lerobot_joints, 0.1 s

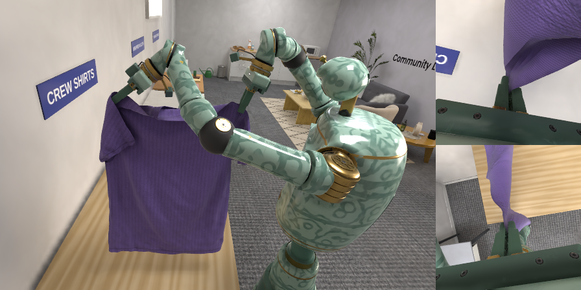R joints 139 -4 -88 79 156 -105 90, 324 115 1523, 26 16 -95, 49 -87 -1, 3. L joints 105 23 -68 59 79 -118 -86, 664 288 1529, 65 42 -63, -53 85 2, 3. Torso joints 555. Base. Camera 124 848 1781, 30 -83 -46, -92 -39 9
{"right_j1.pos": 138.5, "right_j2.pos": -3.7, "right_j3.pos": -87.6, "right_j4.pos": 79.1, "right_j5.pos": 155.7, "right_j6.pos": -105.4, "right_j7.pos": 90.2, "right_grip.pos": 2, "left_j1.pos": 104.5, "left_j2.pos": 23.0, "left_j3.pos": -67.6, "left_j4.pos": 59.2, "left_j5.pos": 79.4, "left_j6.pos": -117.6, "left_j7.pos": -86.4, "left_grip.pos": 2, "t1.pos": 554.6, "forward.pos": 0.0, "left.pos": 0.0, "turn_left.pos": 0.0}

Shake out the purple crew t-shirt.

{"right_j1.pos": 137.4, "right_j2.pos": -10.3, "right_j3.pos": -88.2, "right_j4.pos": 80.2, "right_j5.pos": 151.0, "right_j6.pos": -99.3, "right_j7.pos": 93.5, "right_grip.pos": 0, "left_j1.pos": 98.7, "left_j2.pos": 34.1, "left_j3.pos": -66.9, "left_j4.pos": 74.2, "left_j5.pos": 80.9, "left_j6.pos": -118.7, "left_j7.pos": -82.5, "left_grip.pos": 1, "t1.pos": 554.4, "forward.pos": -0.1, "left.pos": 0.0, "turn_left.pos": 0.0}
